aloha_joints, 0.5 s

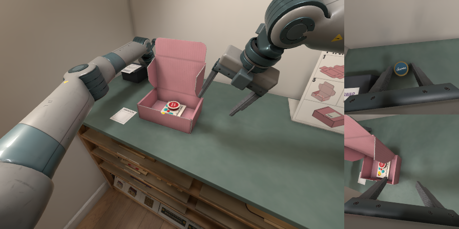R joints 111 33 -83 121 -85 80 -74, 537 -43 155, 32 27 -91, -20 -92 -34, 102. L joints 89 21 -79 36 79 -60 3, 967 278 18, 57 -12 -81, -20 -98 0, 68. Torso joints 550. Base. Head 12 40. Camera 140 18 424, 74 16 -65, 21 -98 0
[1.557, 0.366, -1.387, 0.633, 1.379, -1.040, 0.060, 0.53, 1.931, 0.577, -1.447, 2.113, -1.481, 1.402, -1.295, 0.80, 0.550, 0.000, 0.000, 0.000, 0.211, 0.700]

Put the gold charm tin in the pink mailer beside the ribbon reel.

[1.558, 0.362, -1.385, 0.623, 1.382, -1.042, 0.053, 0.42, 1.931, 0.578, -1.447, 2.113, -1.481, 1.402, -1.295, 0.80, 0.550, 0.000, 0.000, 0.000, 0.212, 0.700]
